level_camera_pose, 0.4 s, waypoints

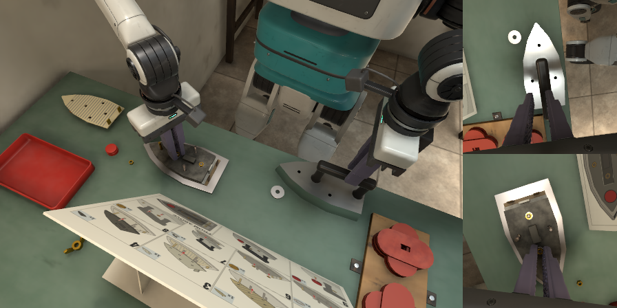R -106 543 332, 0 100 0, -75 0 -66, 10. L 255 459 241, 0 100 0, 40 0 92, 21. Base. Camera 580, 3 86 52, 100 -4 0
R473636333500600500425500434010 L564615310500600500540500592021 B500500500

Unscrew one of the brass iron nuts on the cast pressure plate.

R473636333501600500488500401007
